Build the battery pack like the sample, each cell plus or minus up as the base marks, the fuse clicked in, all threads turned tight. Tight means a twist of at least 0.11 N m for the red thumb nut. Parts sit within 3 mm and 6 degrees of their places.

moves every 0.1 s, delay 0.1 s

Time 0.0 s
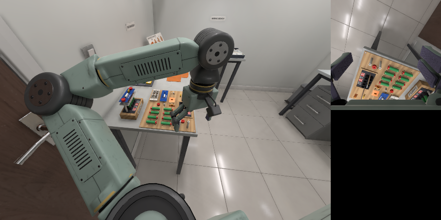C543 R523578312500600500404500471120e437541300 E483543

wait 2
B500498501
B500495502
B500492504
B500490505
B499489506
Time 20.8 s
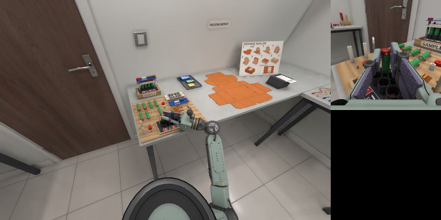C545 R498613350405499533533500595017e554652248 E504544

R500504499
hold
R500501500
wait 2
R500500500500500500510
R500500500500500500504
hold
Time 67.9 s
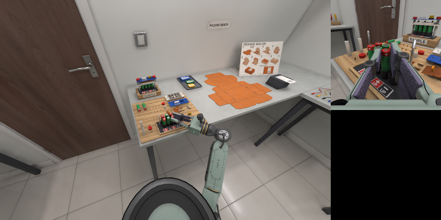C545 R511615348410500543543500590017e539661248 E504544

hold
hold
R500501500499500499510
R500501500499500499504
R500500500500500500500
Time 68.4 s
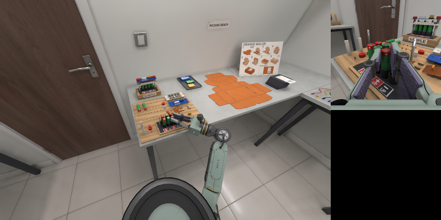C545 R512615348410500543543500590019e539661248 E504544

hold
R501496500
R503488499
R503476499
R501465500499501499500
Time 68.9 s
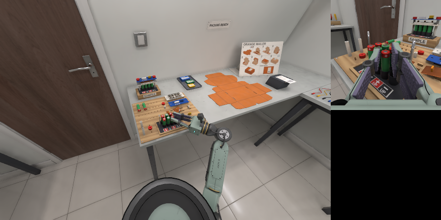C545 R512613348410500543543500590022e541660248 E504544

R493465505495502496500
R484474512489505491500
R477488519485508486500
R473499523482510483500
R471506524481511483500
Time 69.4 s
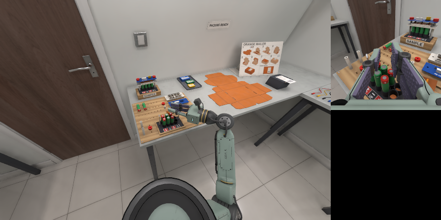C545 R507599352414518548549507587022e559647254 E504544

R470508525480511483500
R470509526480511482500
R470511526479511481500
R469511527479511481500
R469511527480511481500
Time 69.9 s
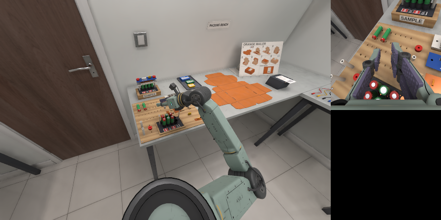C545 R491603365436561547568516571022e575617278 E504544

R469511527480511481500
R469511527480511482500
R468510528480511482500
R468511528480511481500
R470512527481511481500
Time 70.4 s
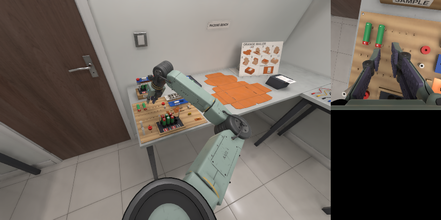C545 R474609380470592526585513551022e559585312 E504544

R472512526482510482500
R476512521486508486500
R486514512492505491500
R495513505496503496500
R499510502
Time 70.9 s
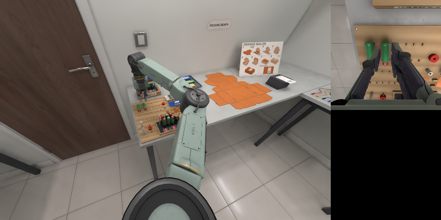C545 R461615391499600501594500535022e525572330 E504544

R500505501500500500500
R500502500
hold
hold
hold
R500507500500499500500
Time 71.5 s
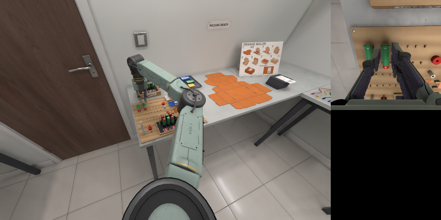C545 R460617392500600500594500534022e524573330 E504544

R500514501500498500500
R500517501500498500500
R500514500
R499509499
R500505500
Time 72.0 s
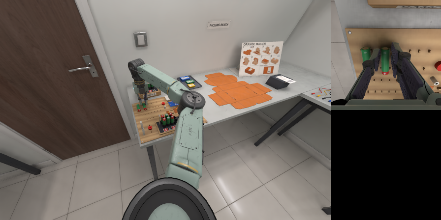C545 R460623392500600500593500536022e524576330 E504544

hold
R500500500500500500488
hold
hold
hold
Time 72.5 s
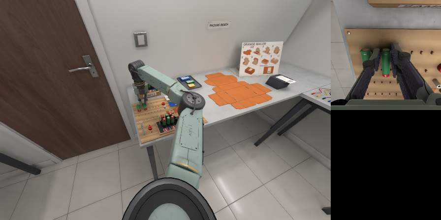C545 R460625392500600500593500536020e524577330 E504544

hold
hold
hold
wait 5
R501499501
R502492500
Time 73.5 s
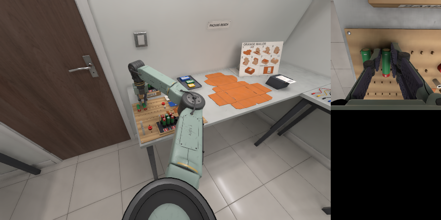C545 R460625392500600500593500536019e524577330 E504544

R503483499501499501500
R510471494506496506500e526498491
R519459488511492513500e549499482
R525471483513490517500e562511473
R526479483514488519500
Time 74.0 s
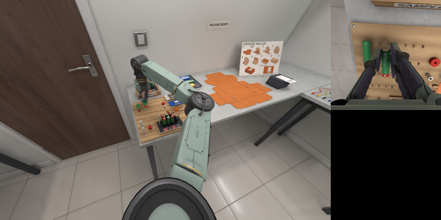C544 R464614389491599508591505542017e535576327 E504544

R529481480516487520500
R529479479516487520500
R529480480516487520500
R529481481516487520500
R530482480515487520500
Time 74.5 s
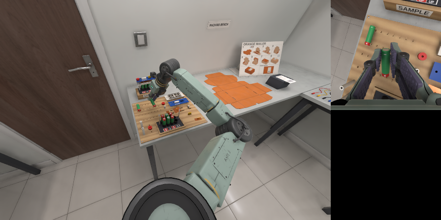C545 R479603379454584529574519564017e565592305 E504544

R530482480516487520500
R530483481516488519500
R531483481516488520500e497551465
R531483481516487520500e490548472
R531485481516487520500
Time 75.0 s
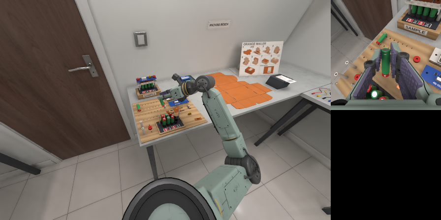C545 R497592368419547535548518586017e571623279 E504544

R531489482516487520500
R530495482516487519500
R527507484514488517500
R523520487512489515500
R514534492508492510500
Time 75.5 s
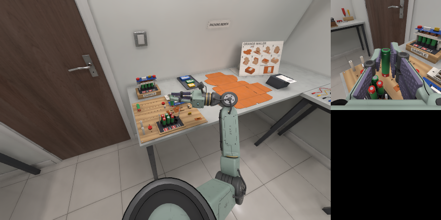C545 R513590358403508523524504597017e561640271 E504544

R505541496
R501535499500498501500
R499523500
R499513501
R499506500
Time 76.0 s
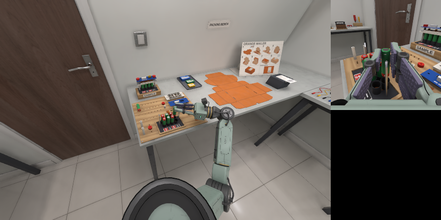C545 R515606357402500518518500598017e554647268 E504544

R500502500
hold
hold
hold
R500501500
R500502499
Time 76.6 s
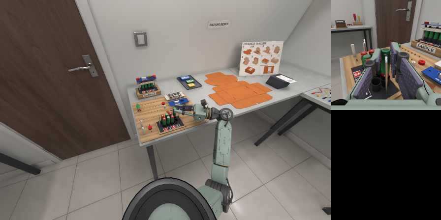C545 R515607357402500518518500598017e554648268 E504544

R500504499
R500505499501501500500
R500505500
R500505500500500500500
R500506500
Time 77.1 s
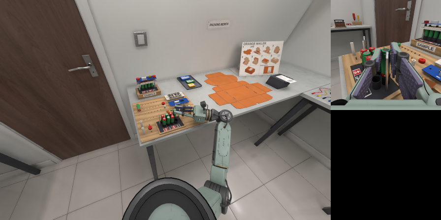C545 R515609357402500519519499598017e553649267 E504544

R500506500
R500505500
R500505500
R500505500
R500506500
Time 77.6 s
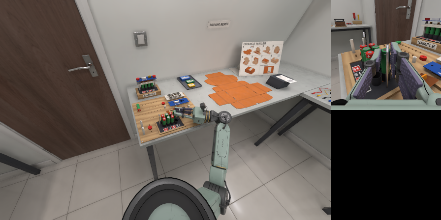C545 R515612357402500519519500598017e552650267 E504544

R500505500
R500504500
R500502500
hold
R500501500
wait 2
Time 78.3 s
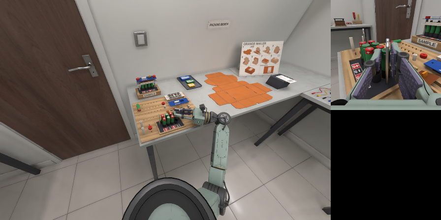C545 R515614357402500519519500598017e551650266 E504544

R500501500500500500510
R500501500500500500504
hold
hold
R501496500
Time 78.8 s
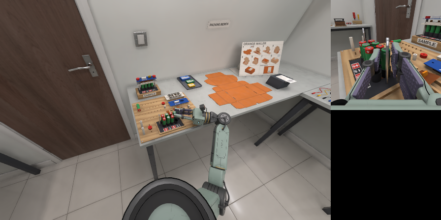C545 R515615357402500519519500598022e551651266 E504544

R503490499
R503479499
R501467500500500499500
R495464503497502496500
R485472507492506492500
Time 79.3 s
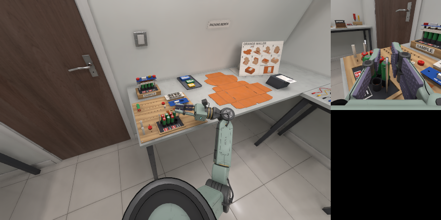C545 R516604357402501519519500598022e554647268 E504544

R476486511489509487500
R470498514486511484500
R469505515485512483500
R468508515484513482500
R466510515484513481500
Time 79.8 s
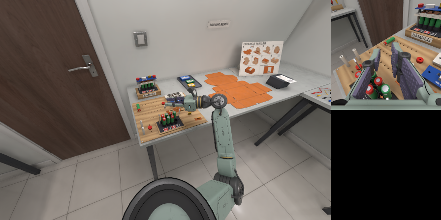C545 R500600364413537532540516590022e565634274 E504544

R465511516484513481500
R465511517484512480500
R465511517484512481500
R466511517484513481500
R465511517484513481500
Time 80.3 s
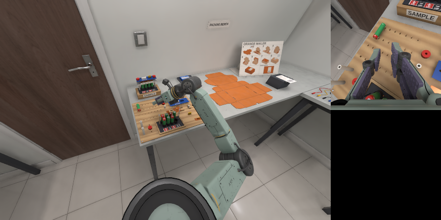C545 R484606371437570533563522575022e569615289 E504544

R465511518484513481500
R465511518485513481500
R465511518485512481500
R466511518485512481500
R466511517485512482500
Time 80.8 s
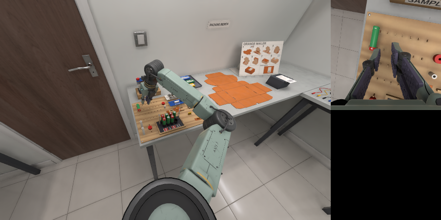C545 R465612381473594519584514552022e552588316 E504544

R468511516486511483500
R474509513489509486500
R483506508493506491500
R491504505496504495500e478489505
R496503503e491489502
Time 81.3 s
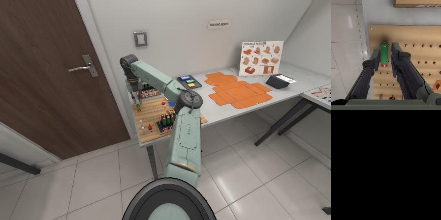C545 R451616388499600500593500536022e520574331 E504544

R498501501500501499500e497493500
hold
hold
hold
R500508500500499500500
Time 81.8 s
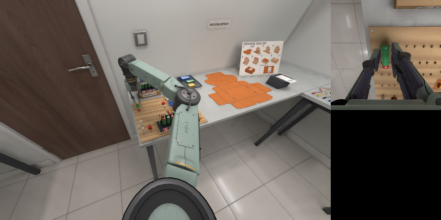C545 R451616388500600500594499535022e519572331 E504544

R499515500499498500500
R499516500
R500513501
R500509500
R500505500
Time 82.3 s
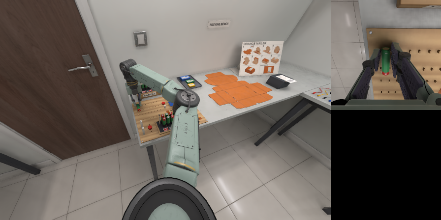C545 R451623388500600499593500536022e519575331 E504544

R500502500
R500501500500500500488
hold
hold
hold
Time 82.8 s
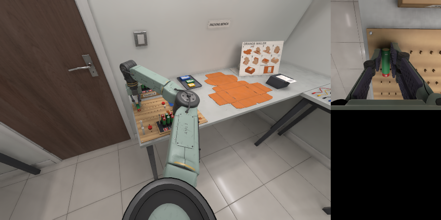C545 R450623388500600500593500536018e519575331 E504544

hold
hold
R501499500
R501492500501500500500
R503483499502499501500
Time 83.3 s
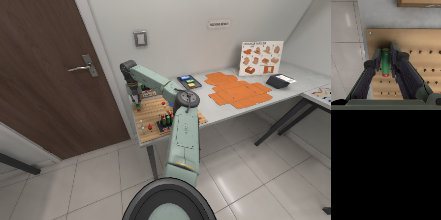C545 R451623388500600500593500536017e519575331 E504544

R512474493507497506500
R523470486513496511500
R534471480518494514500
R538474477521493516500
R540476475522492517500
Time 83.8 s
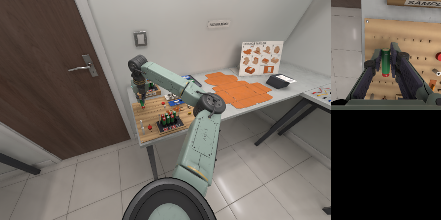C545 R461610382484596521590505544017e540574324 E504544

R540477474521492517500e566540444
R540479474521492517500e555550438
R540479475522492517500e546556431
R541479475522492517500e534559427
R541480475522492517500
